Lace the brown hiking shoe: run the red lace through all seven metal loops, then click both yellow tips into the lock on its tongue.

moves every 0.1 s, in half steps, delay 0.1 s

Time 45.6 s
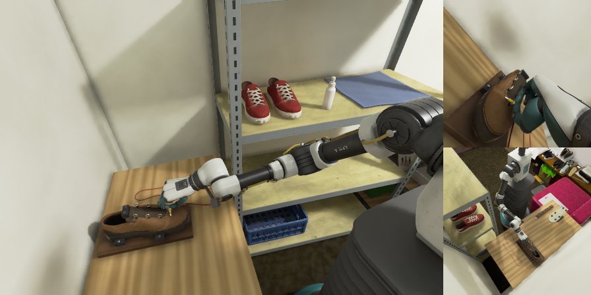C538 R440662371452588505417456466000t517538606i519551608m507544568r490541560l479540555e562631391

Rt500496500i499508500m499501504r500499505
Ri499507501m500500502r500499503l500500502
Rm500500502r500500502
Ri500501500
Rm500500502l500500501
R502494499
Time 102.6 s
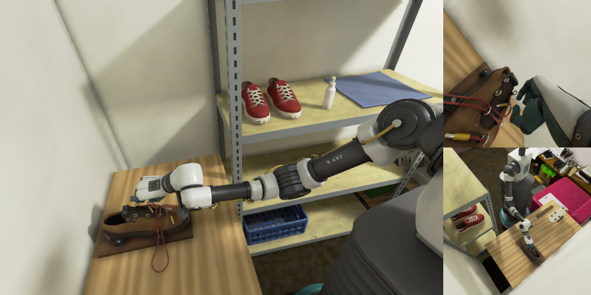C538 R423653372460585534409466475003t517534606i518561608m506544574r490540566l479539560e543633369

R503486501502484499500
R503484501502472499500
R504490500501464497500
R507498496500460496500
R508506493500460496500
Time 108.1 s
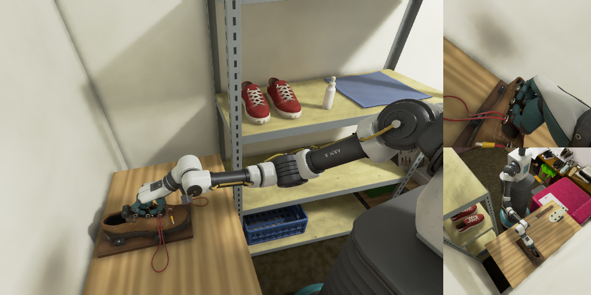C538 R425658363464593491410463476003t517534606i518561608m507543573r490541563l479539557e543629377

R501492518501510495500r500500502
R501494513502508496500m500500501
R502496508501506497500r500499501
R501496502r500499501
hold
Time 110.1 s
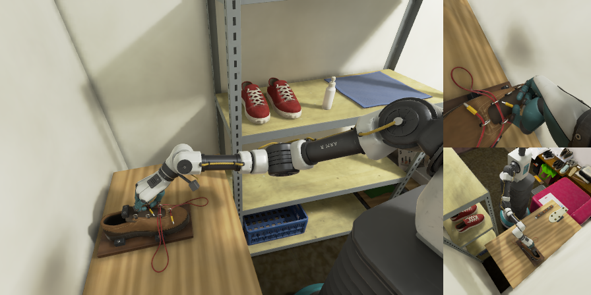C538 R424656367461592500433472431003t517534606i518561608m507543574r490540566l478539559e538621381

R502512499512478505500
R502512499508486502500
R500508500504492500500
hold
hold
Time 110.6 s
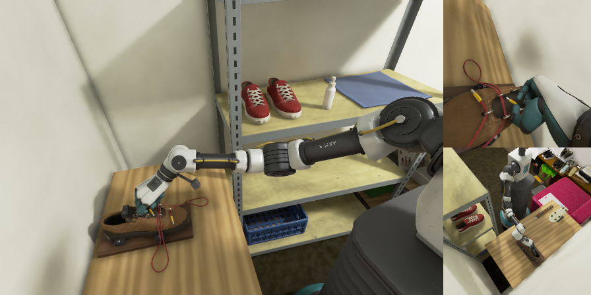C538 R424660367460591501445476420003t518534606i518561608m507543574r490540566l478539559e535619379

hold
Rt500504500i501495500
hold
hold
Ri500495500
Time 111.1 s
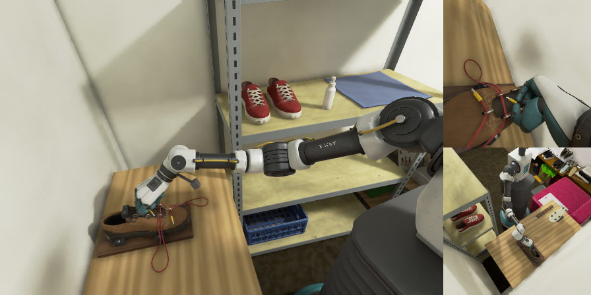C538 R424660368460591501444476420000t518537606i519556608m507543574r490540566l478539559e534619379

Ri500495500
Rt499502500
Rt499499500i500499500
Rt500502498i501498498m500500499
Rt500503497i501497497m500500497r500500497l501500497
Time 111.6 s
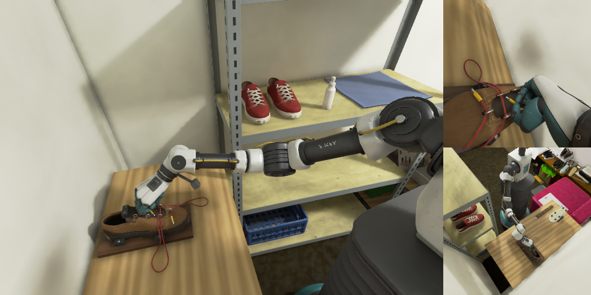C538 R424660367460591501444476420000t518537607i519553608m507543574r490540566l478539559e534619379

hold
Rt500503499i500498499m500500497r500500497
Rm500500497r500500497l500500498
Rm500500497r500501498l500501498
Ri500498500
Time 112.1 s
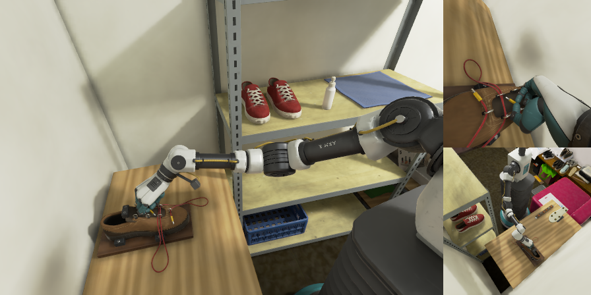C538 R424660367460591501444476420000t518537606i519552607m507543570r490540562l479539556e534619379

hold
hold
R503490498
R503486498498502501500
R502484499495508503500
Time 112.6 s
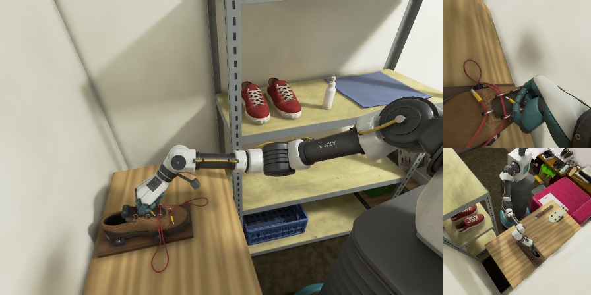C538 R424659367460591501444476420000t519537606i519552608m507543568r490541561l479540555e534619379

R503484501489516504500
R502488503485524506500
R502492503482530506500
R501494502481532507500
R502494499481532507500
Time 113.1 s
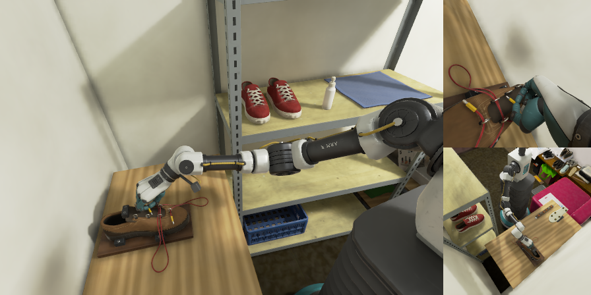C538 R424657368456590499433466435000t519537606i519552608m507543568r490541561l479540555e539622382

R502494499482532508500
R503494501482532508500
R503494501482530508500
R502494499481528507500
R502494499487522505500
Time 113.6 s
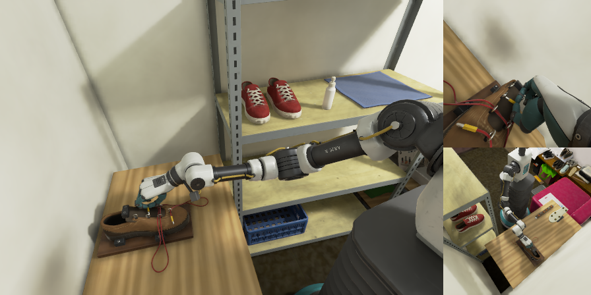C538 R423656368450586497421453460000t518537606i519552608m507543568r490541561l479540555e546627382

R502494499490514503500
hold
R502496499498502501500
hold
hold
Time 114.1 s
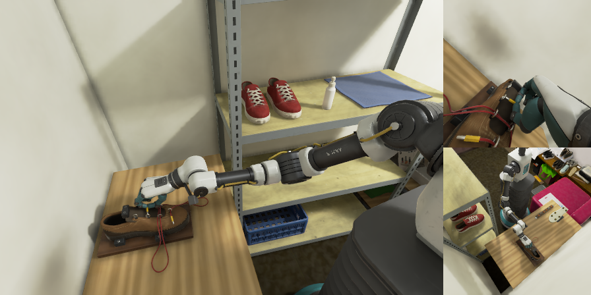C538 R423656368448585496419449470000t518537606i519552608m507543568r490541561l479540555e547629381

hold
R503496498505502497500
R503496498509502495500
R504496495513502495500
R505496493513502495500
R507498484509500495500
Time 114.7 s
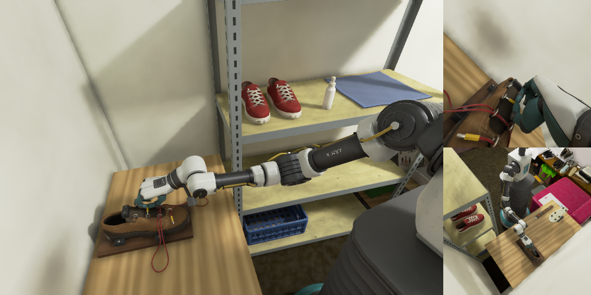C538 R423656368450587502417453468000t518537606i519552608m507543568r490541561l479540555e547630379

R508498479505500497500
R507500477
R507500477
R508500482
R506498487
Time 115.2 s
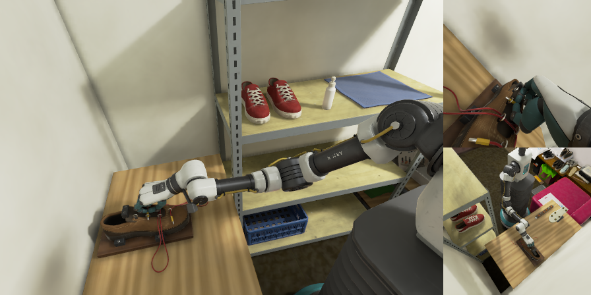C538 R424657364452588505416456467000t518537606i519552608m507543568r490541561l479540555e547632376

R505498493
hold
hold
Ri501497498
Rt499501499i500500499m500500501r500500501l500499501
Rt499498500i499504500m499501503r500500502l501499503
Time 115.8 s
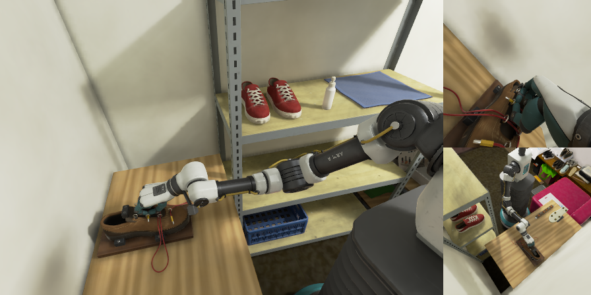C538 R425657363452588505416456467000t518537606i519552608m507543568r490541561l479540555e547633375

Rt499497500i499508500m499501504r500500504l500499504
Rt500496500l500499504
Rm500500502l500500502
Rt500499500m500500502r500500502l500500501
hold
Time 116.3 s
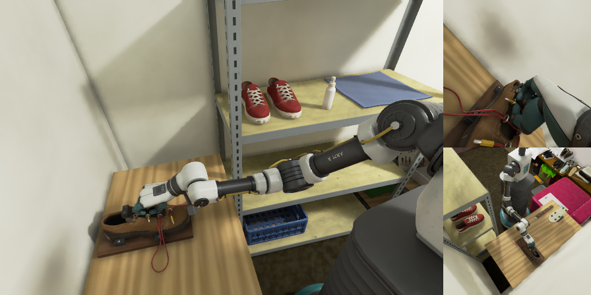C538 R425657363452588505416456467003t517534606i518560608m506544572r490541565l479539559e547633375

R502494499
R502488499
R502482499503502501500
R503478498509508499500
R504480495517514497500
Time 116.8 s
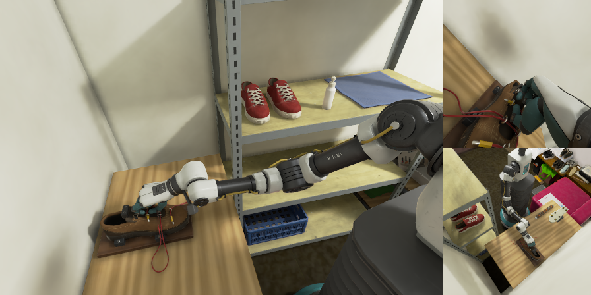C538 R425656363452588506416456467003t517534606i518560608m506544574r490540566l479539559e547632375

R504482491523520496500m500499501
R505486488527524495500
R505492488526522496500
R504494491520516498500
hold
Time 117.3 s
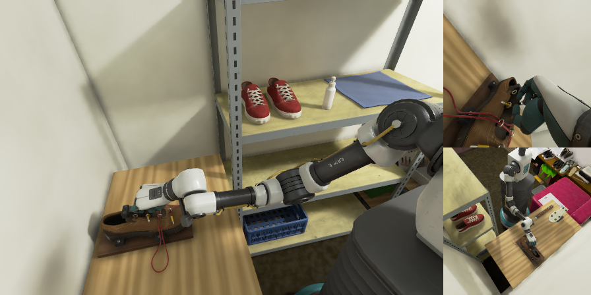C538 R425653362457586529410464473003t517534606i518560608m506543575r490540566l479539559e545635364

hold
hold
hold
hold
R502488496502500499500
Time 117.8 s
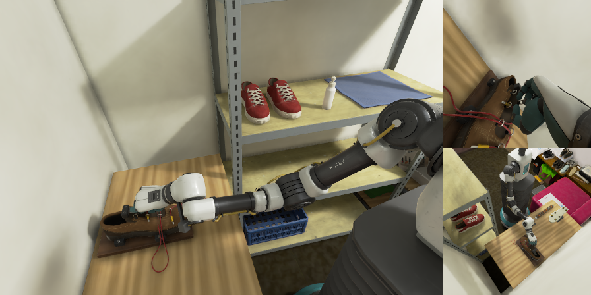C538 R426653362459585534409466475003t517534606i518560608m506543575r490540566l479539559e545636362

R502484496501500497500
R502490492500500493500
R506506490500500488500
R505520485499498487500
R505526485498498489500
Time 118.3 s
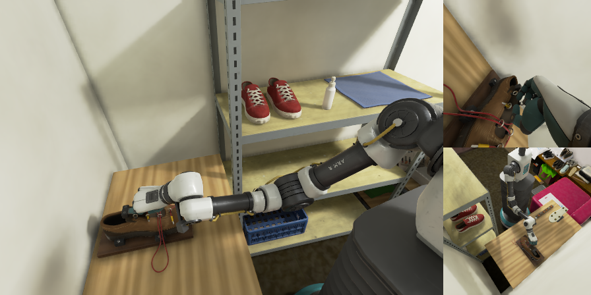C538 R426653360464587534408471475003t517534606i518560608m506543575r490540566l479539559e543635360

R502526492499500491500
R502520499
R501508502
R502502499
hold
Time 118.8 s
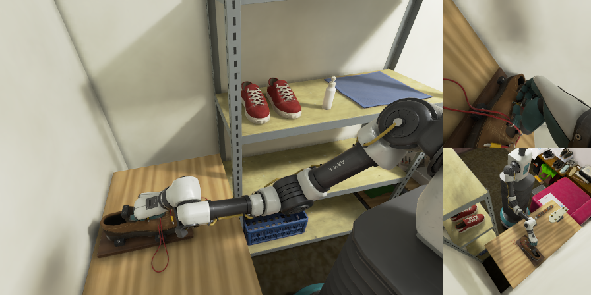C538 R426659359468589533406476475003t517534606i518560608m506543575r490540566l479539559e542635358

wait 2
Rt500504500i500495500
hold
Rt500504500i500495500
Ri501495499
Ri501495499
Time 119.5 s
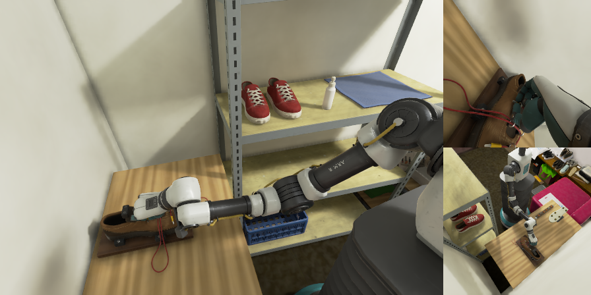C538 R426659359468589533406476475000t518537606i518556608m506543574r490540566l479539559e542635358

Rt500497500i500499500
Rt500500498i500498498m500501499r500500499l500500499
Rt500501498i500498498m500500497r500500497l501500497
R503496498501498502500t501504498i501496498m500500497
R503498494t500502500i500497500m500500497r500500497
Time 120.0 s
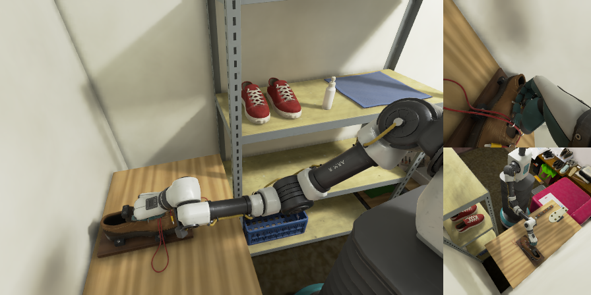C538 R426659359468589533406476475000t517537605i519553607m506543573r490540565l479539558e542635358

R505502485505496504500m500500497r500500497l500501498
R506506478506494506500i500498499m500500497
R507508477507492508500r499501498
R506504483506494506500
R505502488505496504500t500501499i500499499
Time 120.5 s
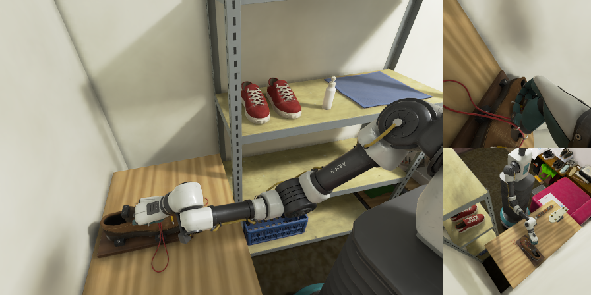C538 R426660356464586535408474470000t517537606i519553608m506543569r490541561l479540555e544636356

Rt500499500i500500501m500500501r501499501
Rt500498500i500502500
Rt500495500i499504500
Ri499507499l500500501
Rt500499500i499506500m500500502r499500502l500500502
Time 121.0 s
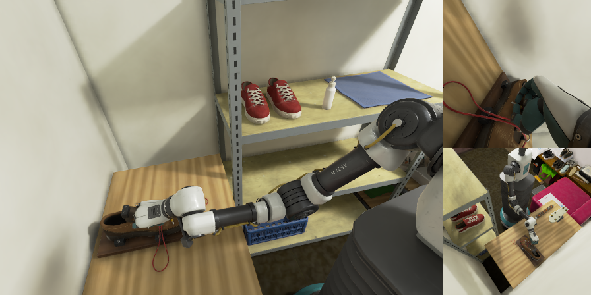C538 R427661355462585536409473468000t517535606i519554608m506543569r491540562l479540555e545637355

Rl500499503
Rm500500502
R503494501503502501500m500500502r500500502l500499502
R502490503508502502500m500500502r500500502
R503486505518504503500m500500502l500500501
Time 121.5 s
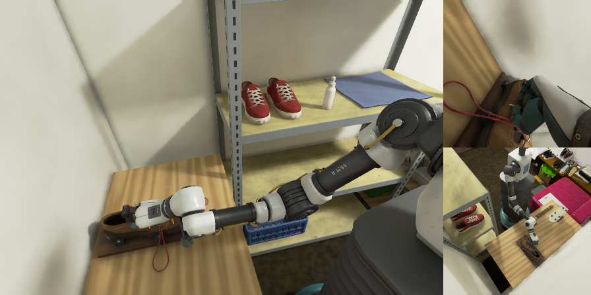C538 R427661355462585537409473468003t517534606i518560608m506543572r490540564l478539558e545637355

R501482509525506504500r500500501
R501482509525508504500
R501486506521506504500
R503490505514504504500
R504494502
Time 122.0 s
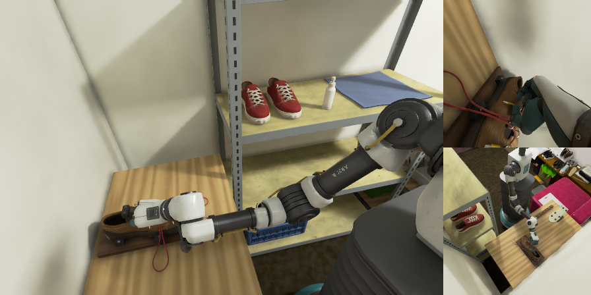C538 R426658357462576552408476468003t517534606i518560608m506543573r490540566l478539559e544637351

hold
hold
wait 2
R500500500501500497500
R499506503
R497508506502500496500
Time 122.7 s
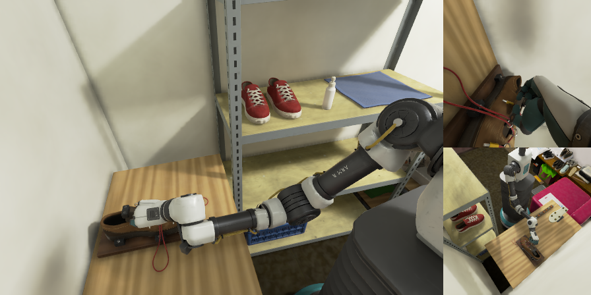C538 R426658358462575555408477468003t517534606i518560608m506543573r490540566l478539559e544637351

R497508506502500496500
R498504504
hold
hold
Rt500504501i501495500
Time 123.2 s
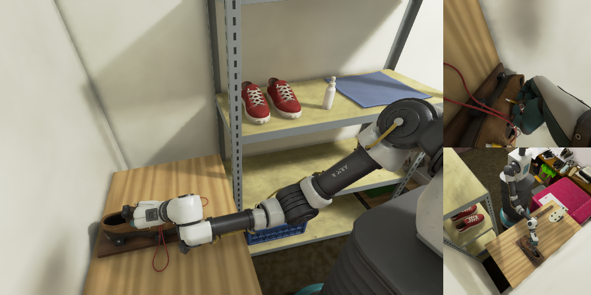C538 R425660359464575556408479468003t517534606i518560608m506543573r490540566l478539559e543637351

hold
Rt500504500i501495500
Ri500495500
Rt500499500i500497500
Rt500499499i500498499
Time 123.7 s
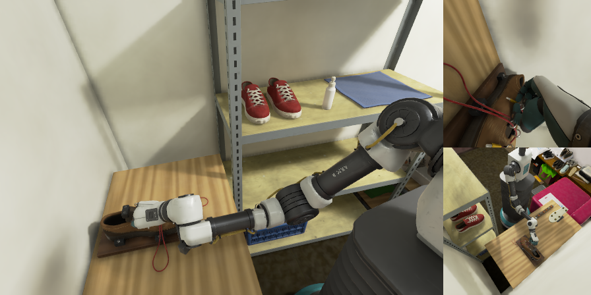C538 R425660359464575556408479468000t517537607i519555608m506543573r490540566l478539559e543637351

Rt501501498i501498498m500500497r500500497l501501498
hold
Rt500504499i500497499m500500497r500500497l501501497
Rm500500497r500500497
Rm500500497r500500497l500500498
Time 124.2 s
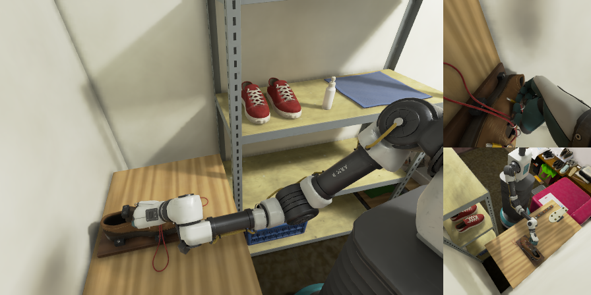C538 R426660359464575556408479468000t518537605i519553607m506543570r490540563l479540557e543637351

Ri501497499m500500497r500500497l500500498
R502494499i501496499m500500497l500500498
R502490496m500500497r500501498l500501498
R502482487
R501468478
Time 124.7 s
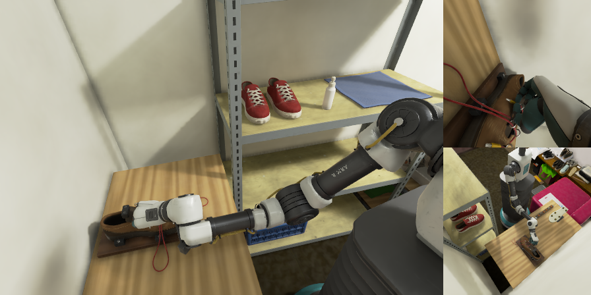C538 R426659359464575556407480468000t517537606i520553608m507543566r490540559l478541553e543637351

R501464474t500504498i500496498m500501499r500501499l500500499
R502468476
R503480485
R500486493
hold
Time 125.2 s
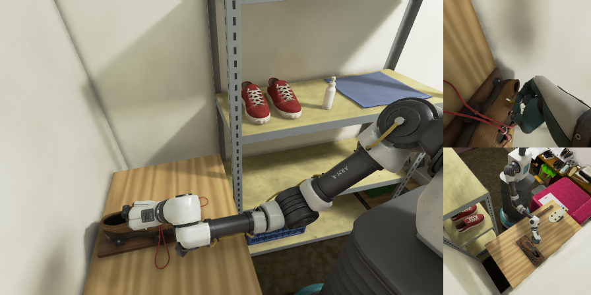C538 R425654354464575556408479468000t517537606i519553608m507544564r490541558l478541552e542636347

R502496499
hold
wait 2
R506490490496498498500
R508484479494496497500
R510472462486496496500
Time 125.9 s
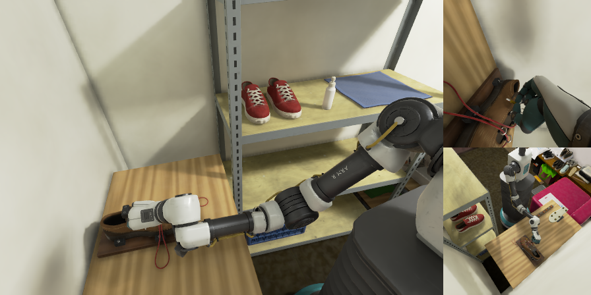C538 R425653354464575555408480468000t517537606i519553608m507544564r490541558l478541552e542636347

R514464445483494494500
R519450426474492492500
R523440412471490489500
R524434402466488490500
R524434398465488488500
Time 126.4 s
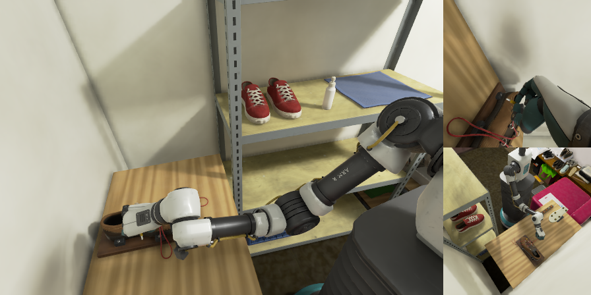C538 R429645339466585539408479466000t517537606i519552608m507544564r490541558l478541552e540635341

R524434398463488489500
R524432395462488487500
R525432397464488486500
R525432397465488488500
R524434398465488488500
